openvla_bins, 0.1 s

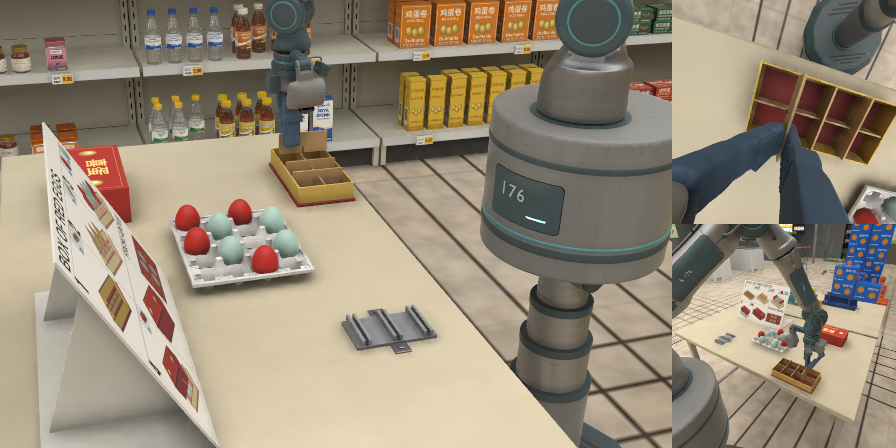R -88 -164 1722, -2 90 43, 31 41 -86, 2. Base. Camera 673, 2 -90 -43

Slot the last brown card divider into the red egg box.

128 130 129 128 128 128 0 128 128 128
